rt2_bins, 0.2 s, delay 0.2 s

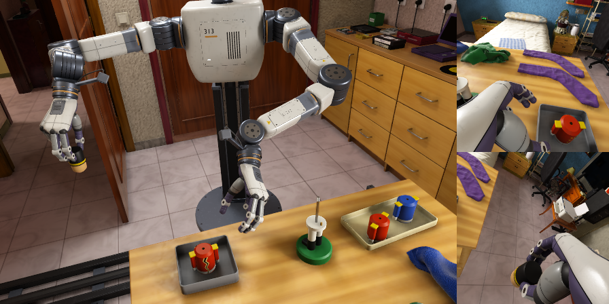R 617 -374 259, 0 0 -100, 99 -10 0, 33, tips 15 23 124, 23 70 125, 6 71 124, -10 43 56, -22 42 50. L 729 38 117, 42 -53 -74, -77 -64 2, 68, tips 15 -5 124, 24 -88 125, 6 -88 125, -10 -40 66, -21 -39 59. Base. Camera 1350 92 697, -85 -7 -53, -4 100 -7

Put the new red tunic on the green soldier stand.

0 128 128 128 128 128 128 208 128 128 128 128 128 128 128 128 128 128 128 128 128 128 128 107 160 134 143 140 132 74 128 128 128 128 128 128 128 128 128 128 128 128 128 128 128 128 128 128
